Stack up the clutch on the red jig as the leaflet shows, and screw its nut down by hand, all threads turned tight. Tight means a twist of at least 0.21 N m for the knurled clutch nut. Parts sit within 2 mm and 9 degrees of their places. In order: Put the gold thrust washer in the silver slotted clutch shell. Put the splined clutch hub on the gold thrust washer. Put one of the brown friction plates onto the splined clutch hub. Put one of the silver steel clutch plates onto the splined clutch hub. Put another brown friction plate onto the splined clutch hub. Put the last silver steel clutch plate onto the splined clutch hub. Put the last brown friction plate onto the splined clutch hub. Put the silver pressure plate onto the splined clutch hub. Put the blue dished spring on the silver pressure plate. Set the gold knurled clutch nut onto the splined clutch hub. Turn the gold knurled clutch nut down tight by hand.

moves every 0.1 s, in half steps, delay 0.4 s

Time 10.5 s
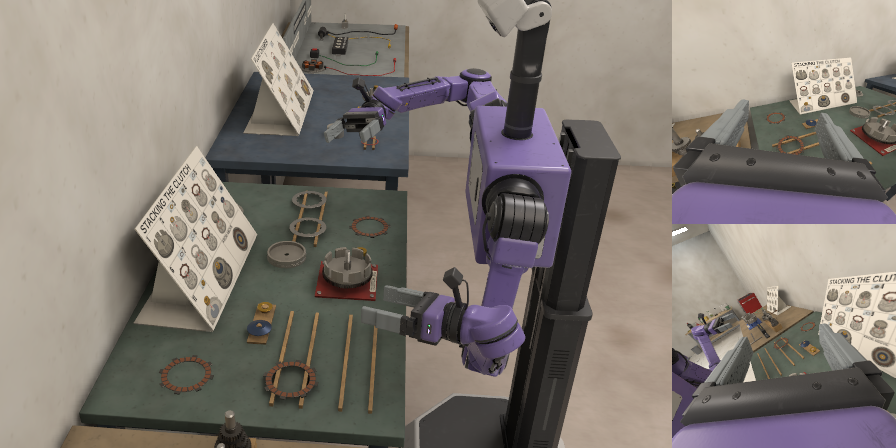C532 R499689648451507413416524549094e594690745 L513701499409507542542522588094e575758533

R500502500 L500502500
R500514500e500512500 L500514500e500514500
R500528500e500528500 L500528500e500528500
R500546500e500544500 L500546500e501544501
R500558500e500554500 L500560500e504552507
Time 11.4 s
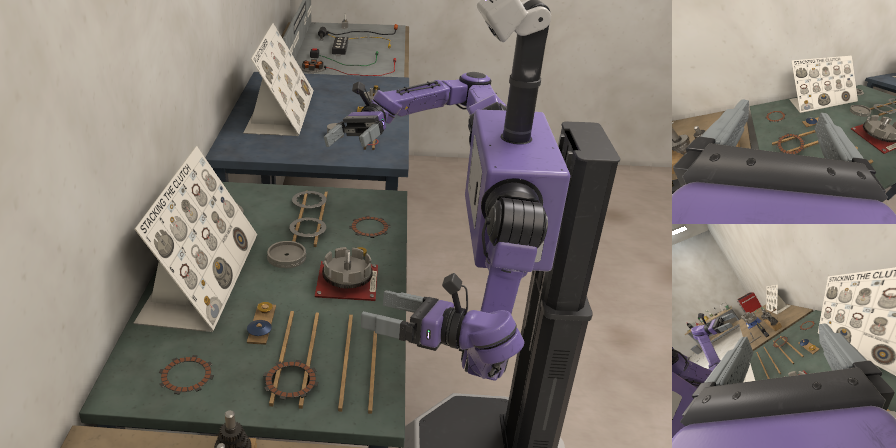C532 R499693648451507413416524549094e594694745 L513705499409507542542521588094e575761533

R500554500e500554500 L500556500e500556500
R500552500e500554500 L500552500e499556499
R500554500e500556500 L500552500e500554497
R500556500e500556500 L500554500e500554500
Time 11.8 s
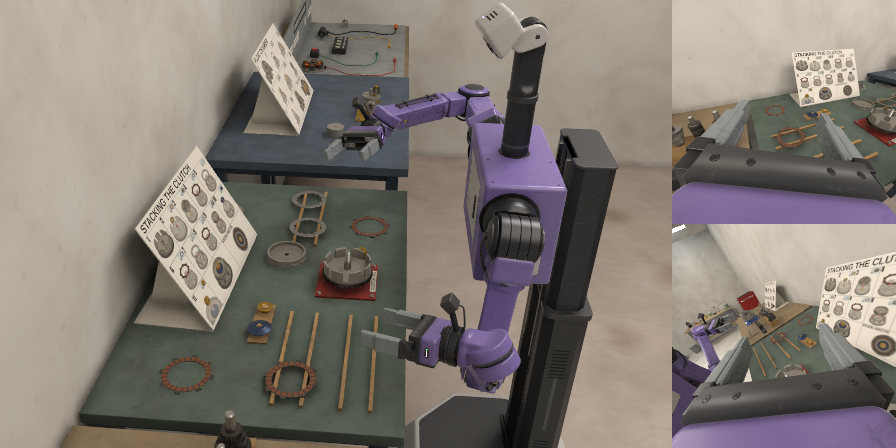C532 R499703649451507413416524549094e595703745 L513715499409507542542521588094e576770534

R500554500e500554500 L500554500e500554500
R500550500e500552500 L500550500e499554499
R500542500e499550501 L500542500e495552491
R500526500e499538501 L500526500e494538490
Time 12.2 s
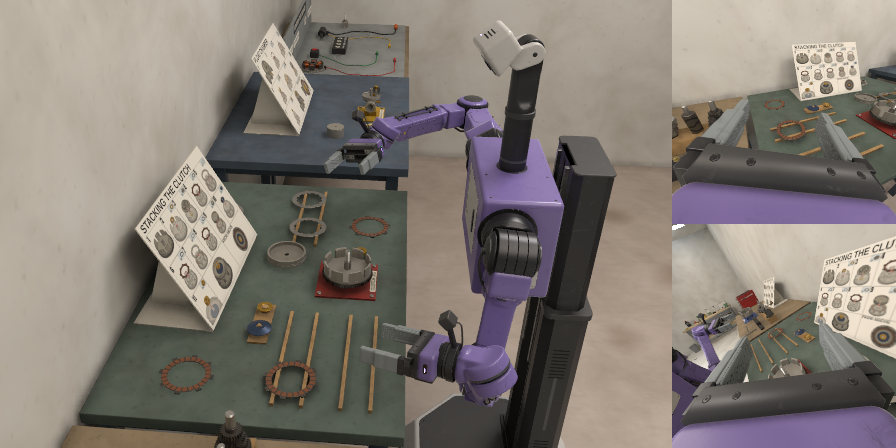C532 R499712649451507413416524549094e594712745 L513724499409507542542521588094e576779534

hold
R500504500 L500504500
hold
hold
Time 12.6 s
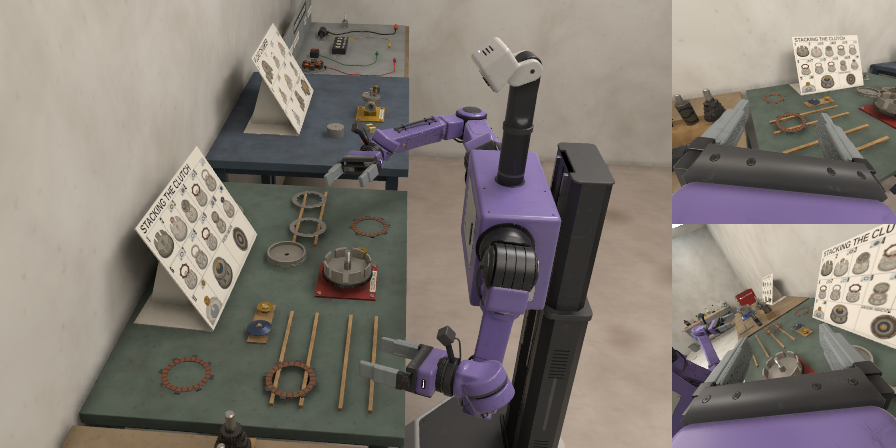C532 R499721649451507413416524549094e594723745 L513733499409507542542521588094e575790533

hold
hold
R491500505500502500500
R472500520500508500500
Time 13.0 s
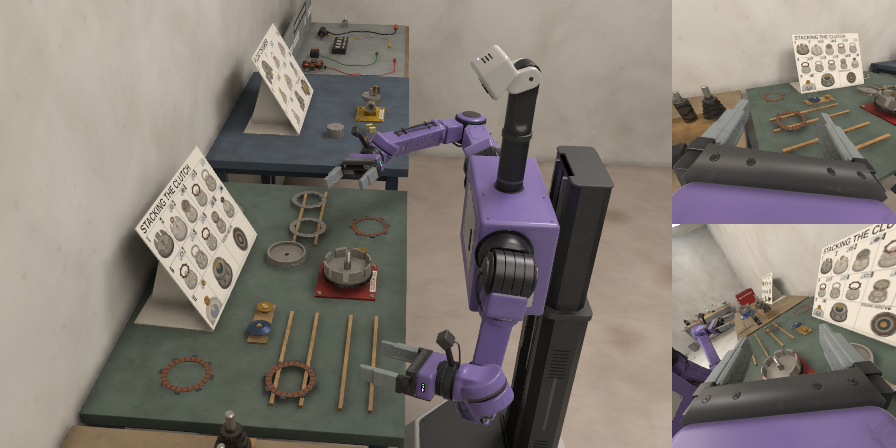C532 R499722649451507413416524549094e594724745 L513734499409507542542522588094e575791533

R439502540499518499500
R404504566499528499500
R369506594501540499500
R341510622504552499500
R318516647510562499500
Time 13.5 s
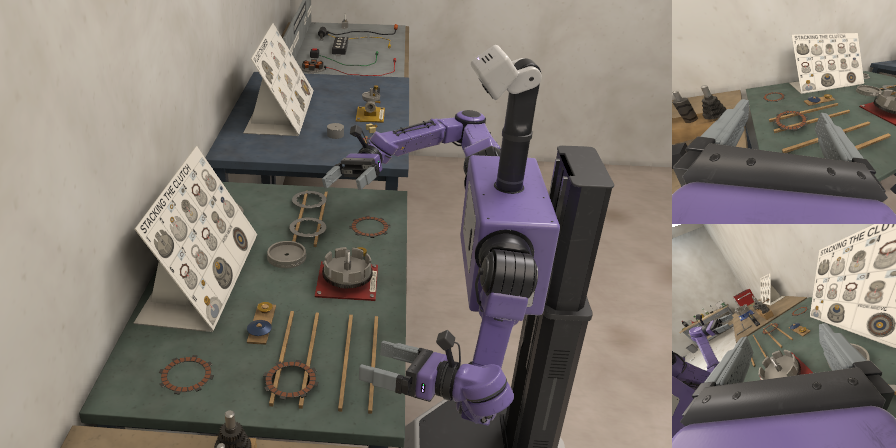C532 R497722650449507414417524551094e594723745 L513734499409507542542521588094e575791533

R304522668517570495500
R299530680526576493500
R306534682530578489500e395434459
R319540673535576482500e386446449
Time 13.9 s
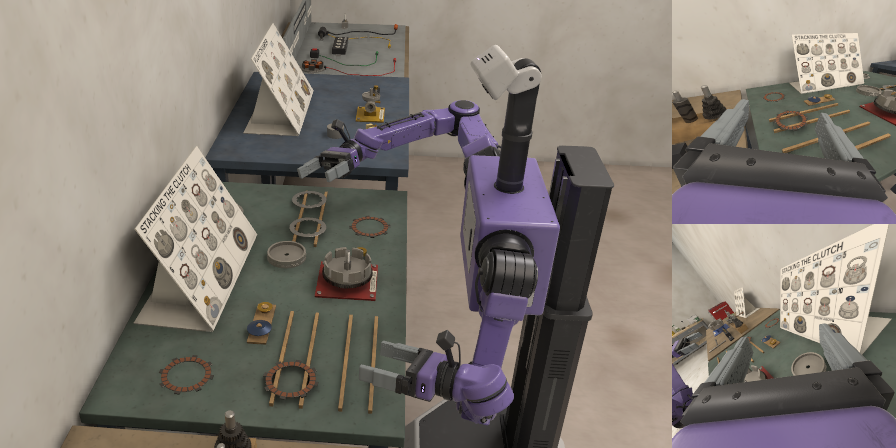C532 R476723665432508428431524568094e589715745 L513734499409507542542521588094e575791533

R340550652536570474500e378458437
R364562620535560464500e375476429
R387572581530548458500e380492422
R410578540520538453500e385510418
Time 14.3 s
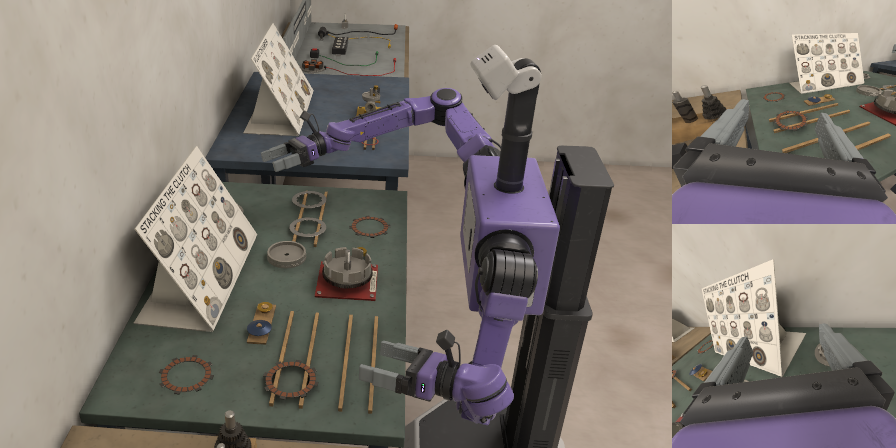C532 R443727694409518462464515592094e574705740 L513734499409507542542522588094e575791533

R432582501511526453500e396522418
R449584470504514454500e409526418
R465580448500504457500e424528423
R477570438495498464500e436526431
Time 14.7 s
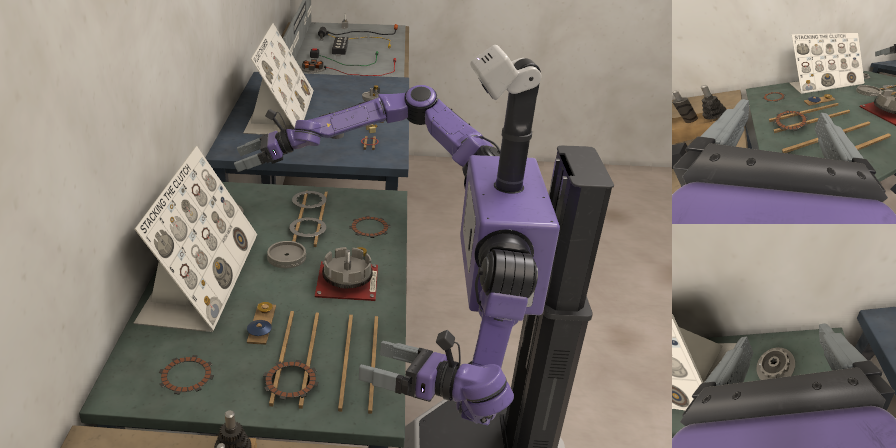C532 R421737713408540497497500600094e555699729 L513734499409507542542521588094e575791533

R487556437493496471500e453522443
R495542449493496480500e466516458
R496526466494496487500
hold
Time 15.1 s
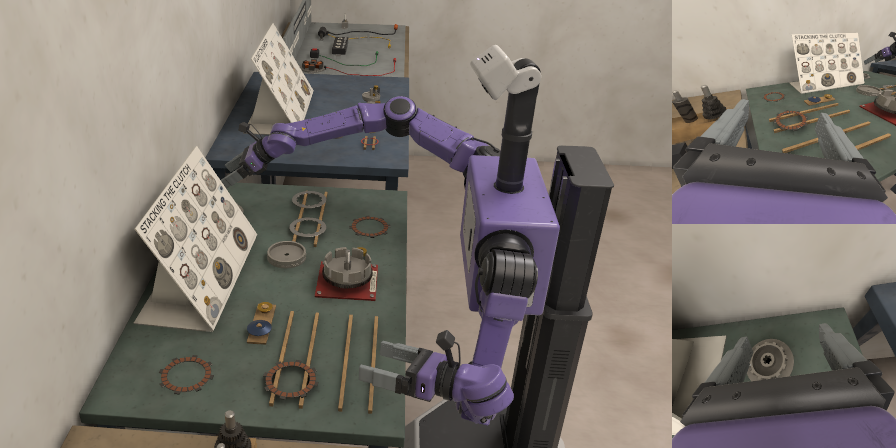C532 R412752707423563505504497600094e537704713 L512734499409507542542521588094e575791533

R499504493
hold
hold
hold
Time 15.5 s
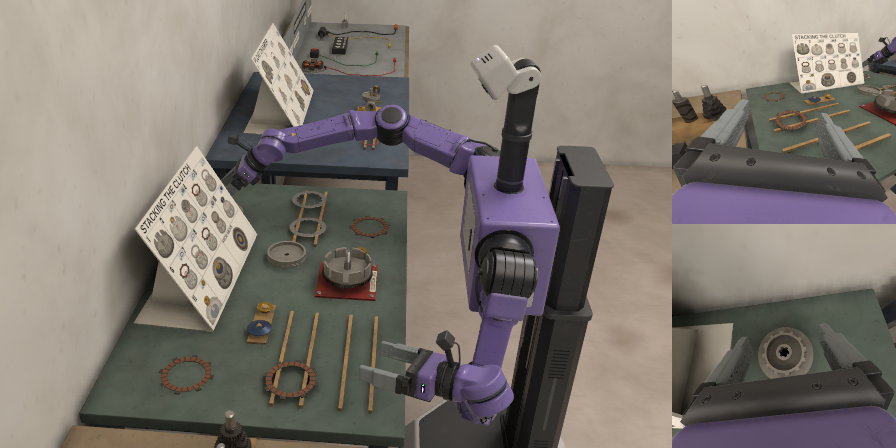C532 R411757701429570502502500600094e533706708 L512734499409507542542521588094e575791533

L499500496
L494500484
L489498467501498501500
L482498449503498503500
L477496432504496504500e471482461
L471494416e463476452
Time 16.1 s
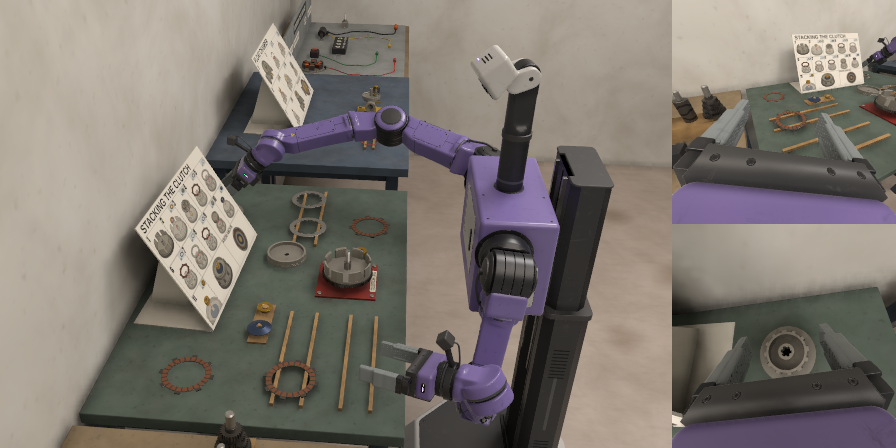C532 R411757700429571501502500600094e532706708 L512734499409507542542521588094e575791533

L466490402502496506500e457468442
L463486389502494506500e456460432
L462482376505494506500e456452426
L463476367505492506500e457442421
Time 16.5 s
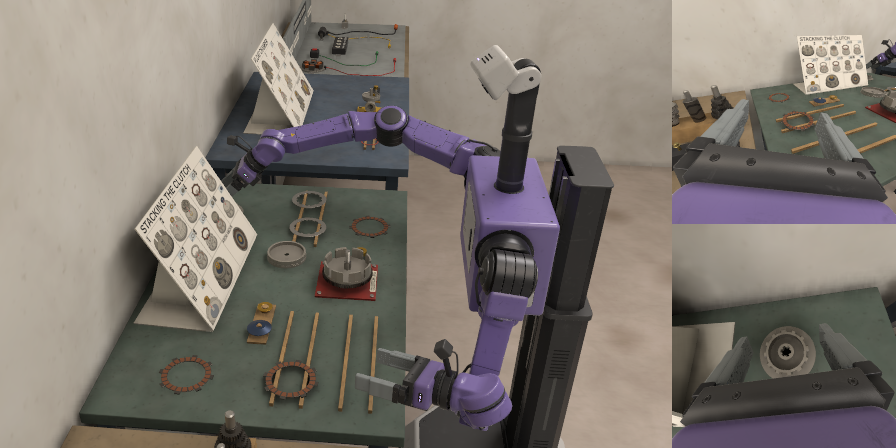C532 R411757700429571501502500600094e532706708 L510734492409505541541521589094e573789529

L465472360507492507500e458432417
L469468359507492507500e461424417
L476464358507492507500e468416416
L483460363508492506500e475408418
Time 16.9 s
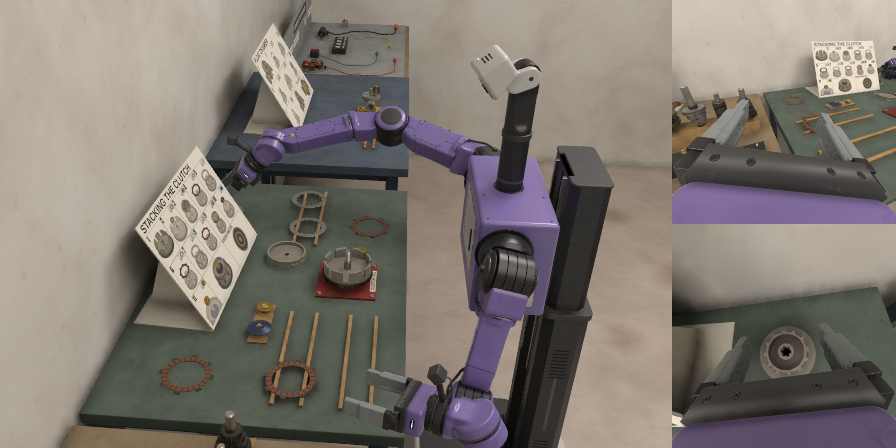C532 R411757700429571501502500600094e532706708 L505732475408502539539521590094e566783518

L493456368509492508500e485404423
L502454375509492508500e493400429
L511456386509492508500e503400434
L519456398509492508500e512402441
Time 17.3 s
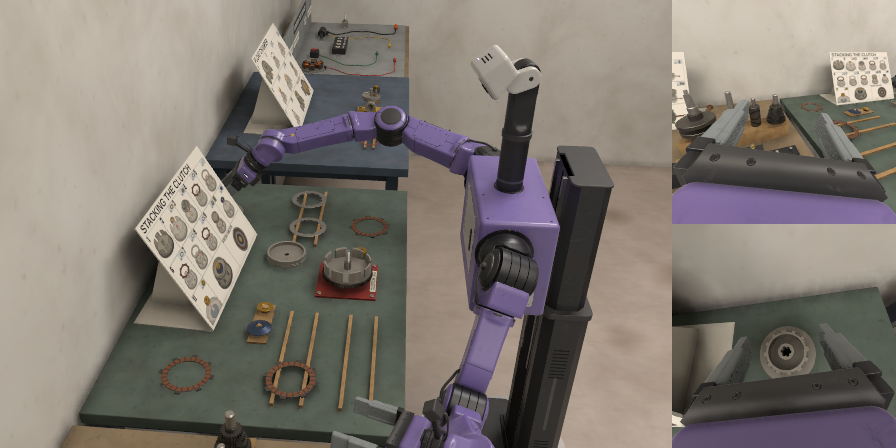C532 R411757700429571501502500600094e532706708 L499727452407497537536519592094e560771504

L525460411509494508500e520404447
L530462423509494508500e527410455
L534466435508496509500e534416462
L534470448507496507500e536426468
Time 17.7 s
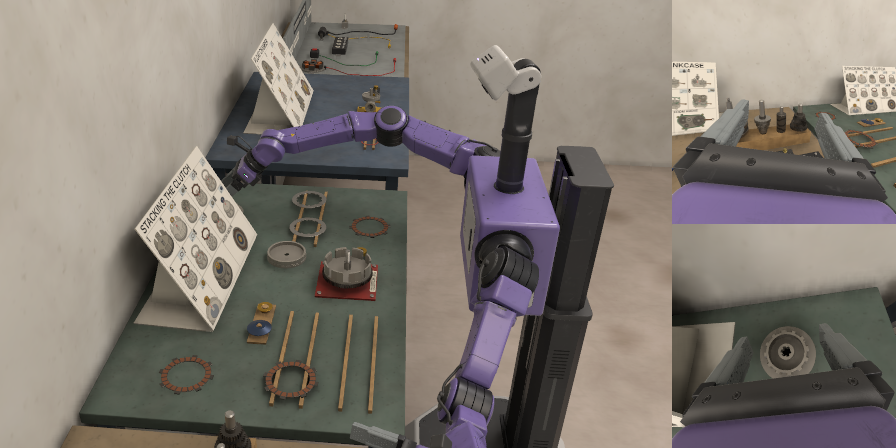C532 R411757700429571501502500600094e532706708 L499720431406491534532515593094e559755491

L534474460507498507500e538434477
L532480469507498505500e534446481
L528484478507498505500
L524488484
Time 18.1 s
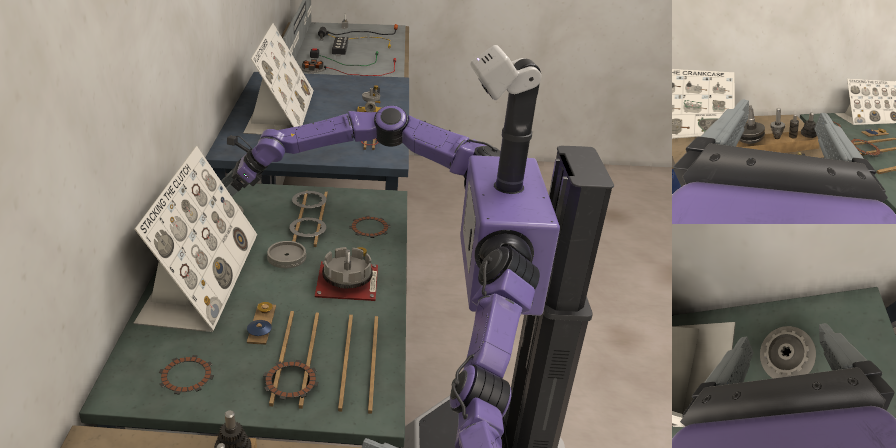C532 R411757700429571501502500600094e532706708 L503714418406485531529512595094e563739483

L518492490503500503500
L513494494
hold
hold
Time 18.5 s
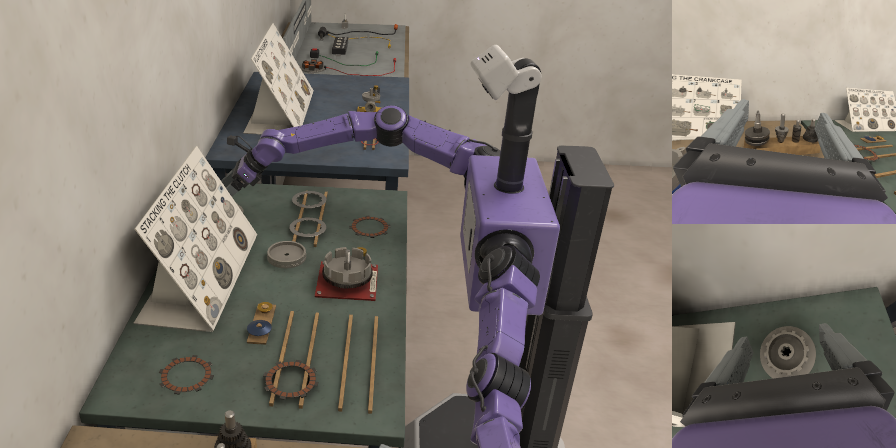C532 R411757700429571501502500600094e532706708 L509711412406480529528509596094e569730479

hold
hold
L499498501
L496496501498498504500
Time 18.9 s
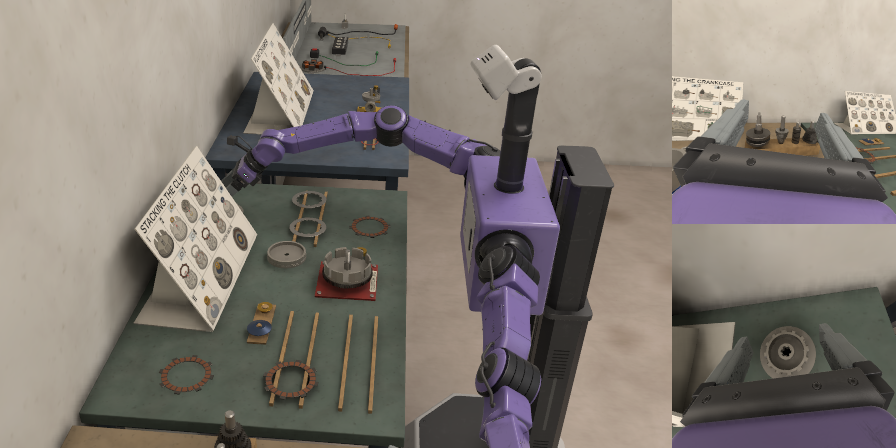C532 R411757700429571501502500600094e532706708 L511710411407479529528509596094e572726478

L490490501498498510500
L482484500495496518500
L474474501494496527500
L467464502492492536500
L462450502490490543500
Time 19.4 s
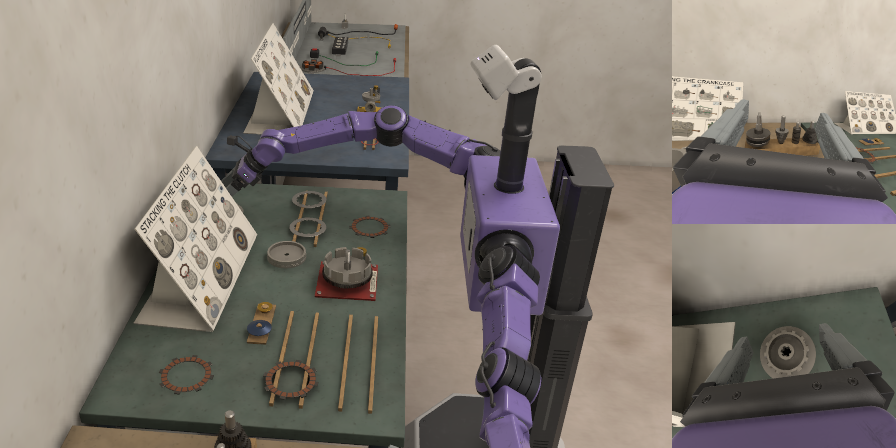C532 R411757700429571501502500600094e532706708 L511709411407478529528509596094e571727478

L457436503491486550500
L456420504494484559500
L464400505500482567500
L490380498514488579500
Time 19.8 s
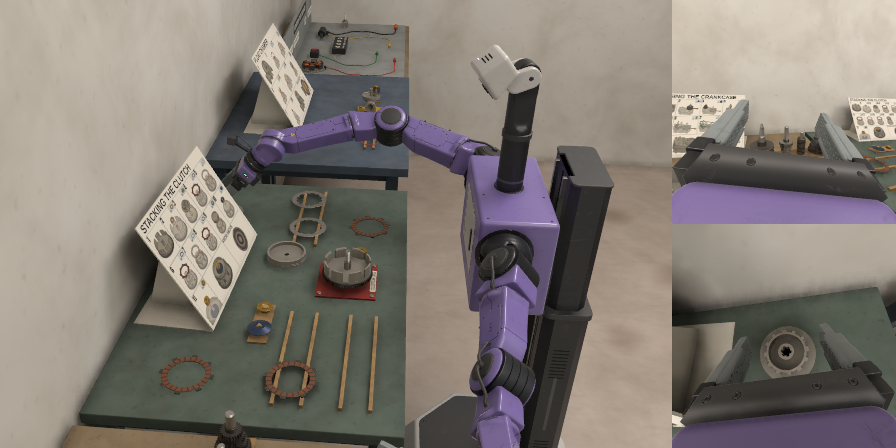C532 R411757700429571501502500600094e532706708 L508706411410468528524515596094e568727479

L536368487535504594500
L591374473554526607500
L631400461564548617500
L652440451562564624500
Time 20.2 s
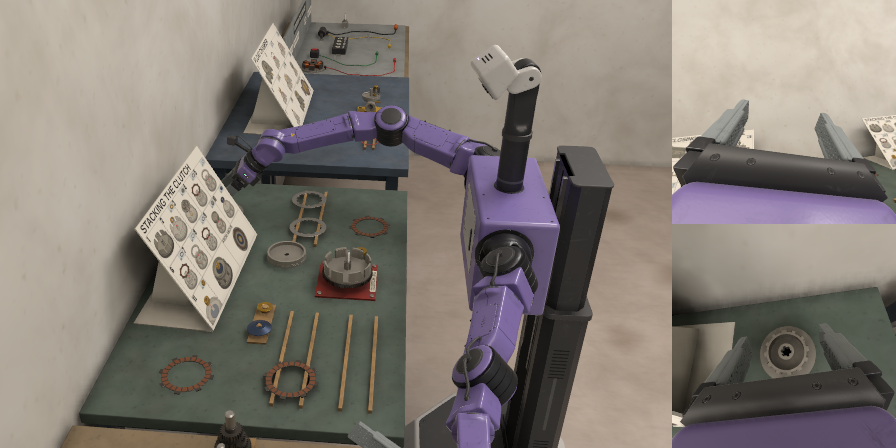C532 R411757700429571501502500600094e532706708 L501694412421443523510525596094e561728481

L649482448554574631500
L634522449547580638500
L609556454536580644500
L573582465528578649500e454432541
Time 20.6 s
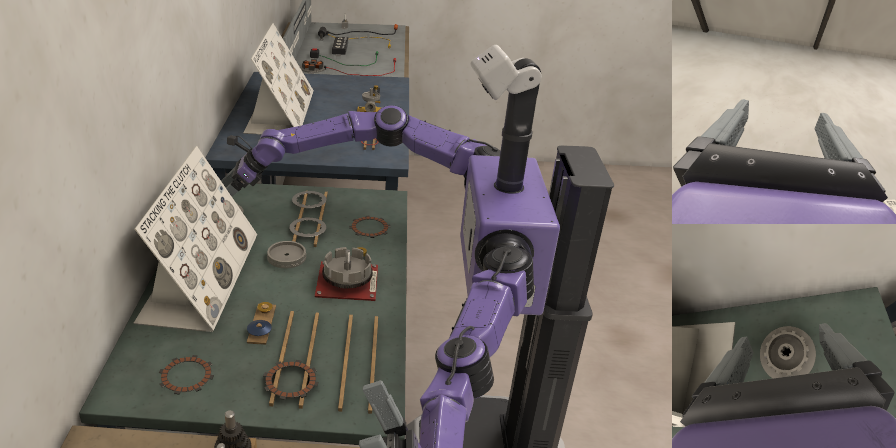C532 R411757700429571501502500600094e532706708 L511673409466406509509506599094e552724485

L531596478519574651500e464422540
L488598495513568654500e468410542
L445588514507562653500e477404544
L410568534506552652500e490404543
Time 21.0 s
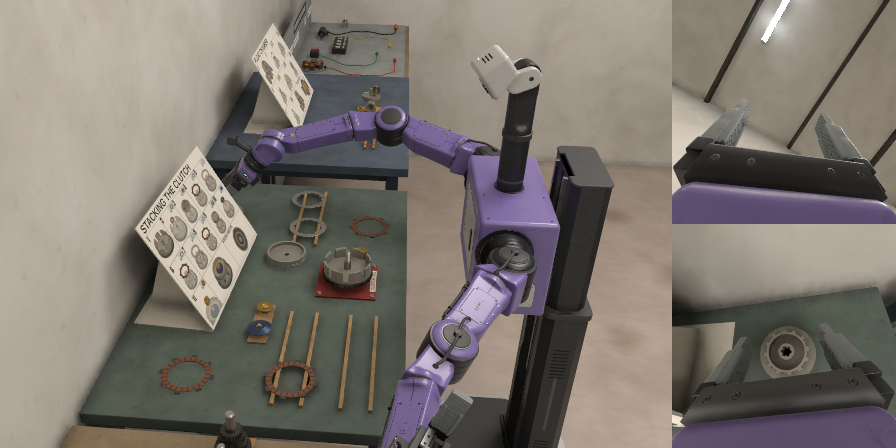C532 R411757700429571501502500600094e532706708 L533673400537409480550501587094e545718489

L383542552505544648500
L368512568507538644500
L363482584507532635500
L365454595509526625500
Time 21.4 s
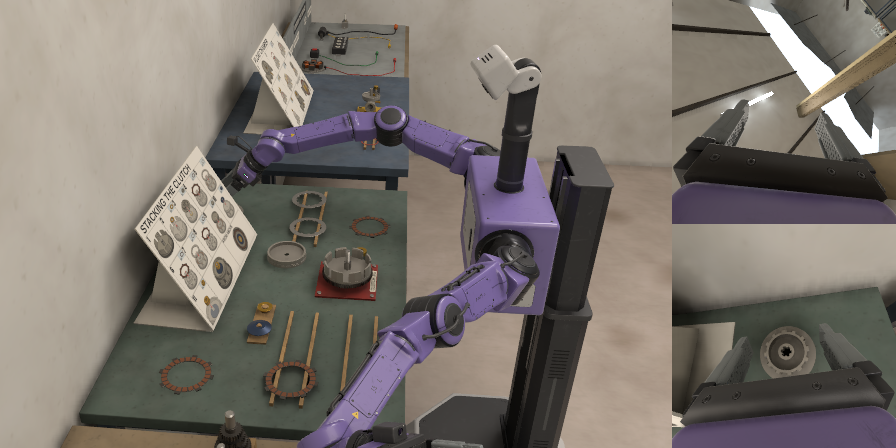C532 R411757700429571501502500600094e532706708 L535689398579465450561546564094e539705495

L375430603511522615500e532418533
L392414604513518603500e536428529
L409406602514516592500e541436525
L427404596515514580500
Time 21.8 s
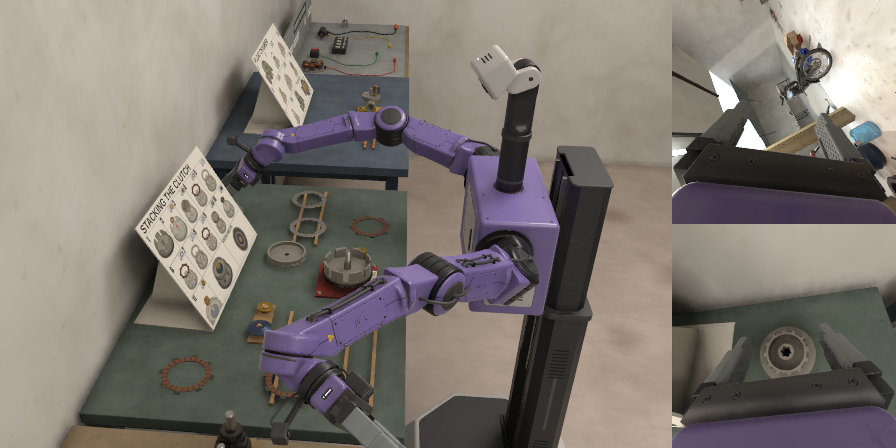C532 R411757700429571501502500600094e532706708 L515693408566530431521581555094e539689503

L445408586514512567500
L460420573512510553500
L474436558509508540500
L482456540505506527500
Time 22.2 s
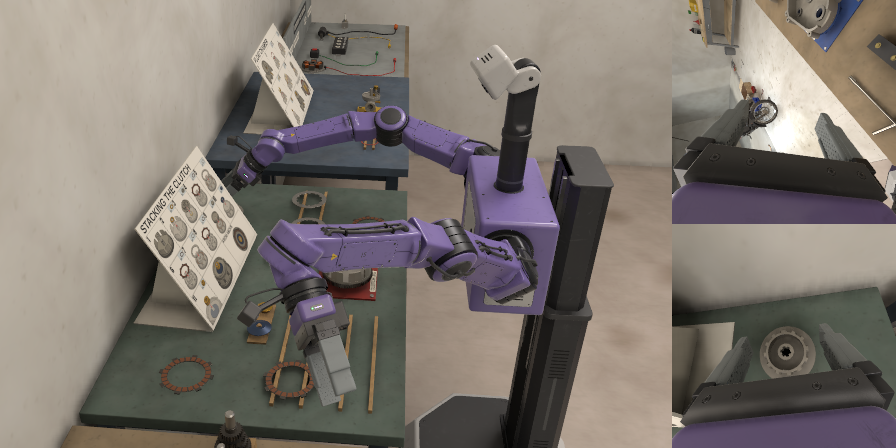C532 R411757700429571501502500600094e532706708 L496681424528564428478577560094e544677508

L491474524503504516500
hold
hold
hold
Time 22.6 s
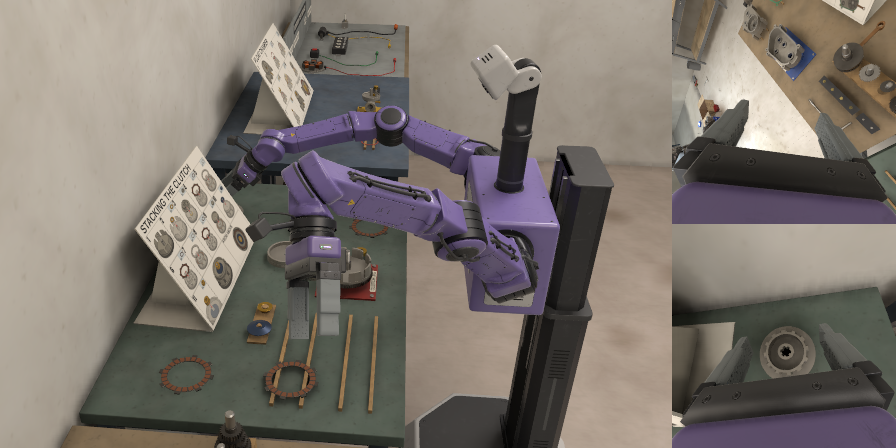C532 R411757700429571501502500600094e532706708 L488667437500574432458561567094e549670512

L500500500
L491506502
L471520510499504499500
L441546520496508496500
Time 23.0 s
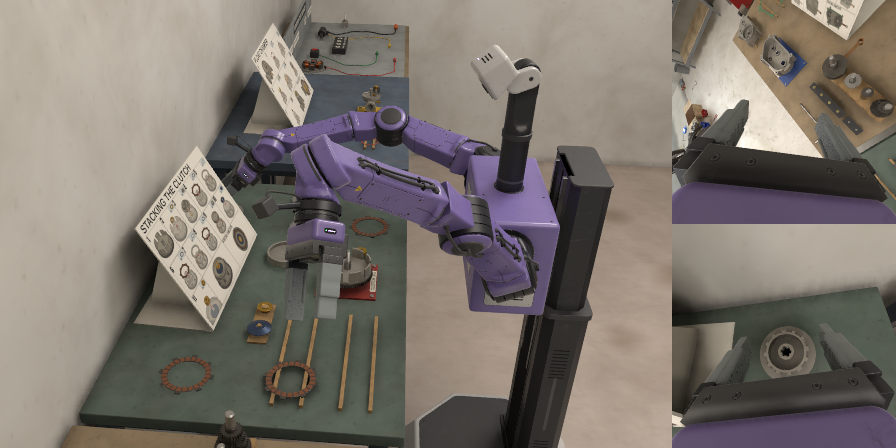C532 R411757700429571501502500600094e532706708 L487664440494574433455557568094e551668512

L406576538495514494500
L373608562493522493500
L347638590493530495500e471530491
L331668626495540497500
L327692666498548504500
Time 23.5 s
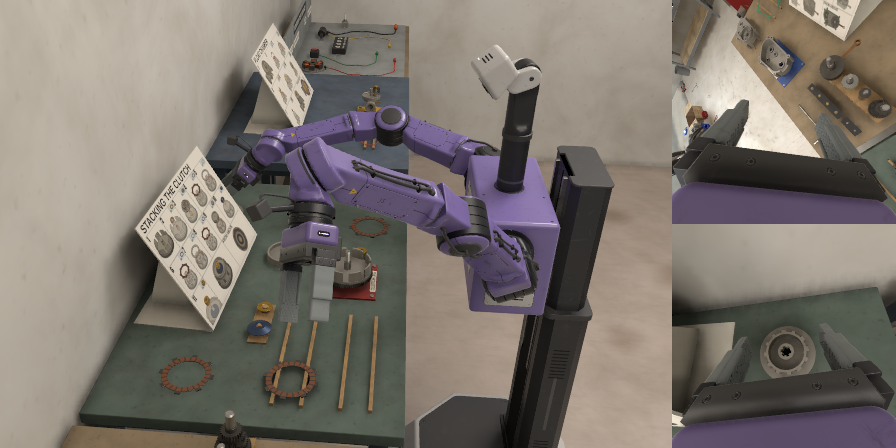C532 R411757700429571501502500600094e532706708 L483666442493574433456558569094e550669512

L333710709505554509500
L354718755516560515500
L387718792529562517500e465552488
L431706820541564520500e468554482
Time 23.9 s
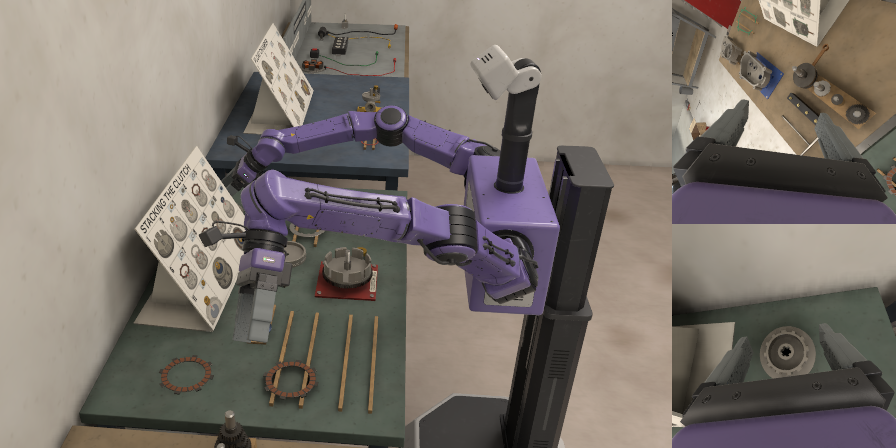C532 R411757700429571501502500600094e532706708 L460687454486572432469562572094e545673512

L477682833551562519500e473556481
L521652829557558516500
L557618812562554512500
L580588781562548507500
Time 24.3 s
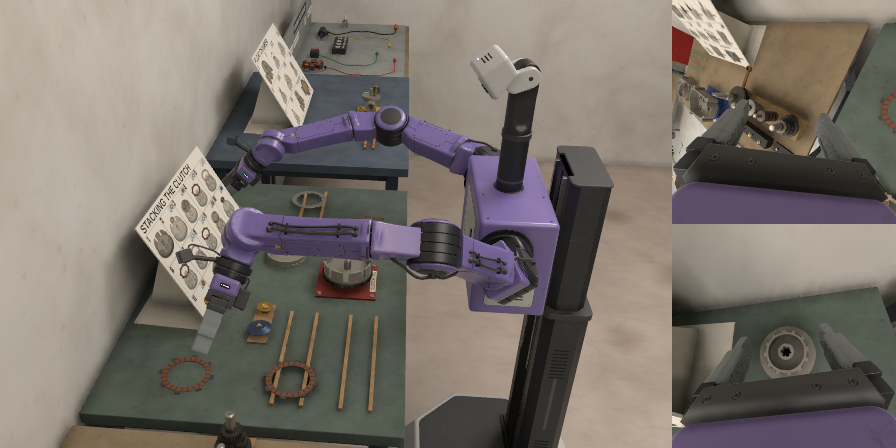C532 R411758700429571501502500600094e532706708 L434721491463573443489557581094e538680511

L593560741556540503500
L590538693548532500500
L578520642538524498500
L554510591527516497500
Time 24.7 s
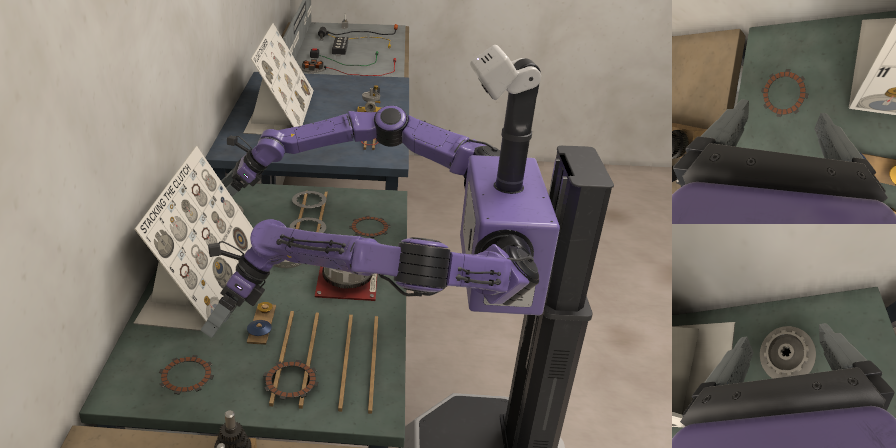C532 R411758700429571501502500600094e532706708 L433749543443580480513532594094e534688509

L531504547
hold
hold
hold
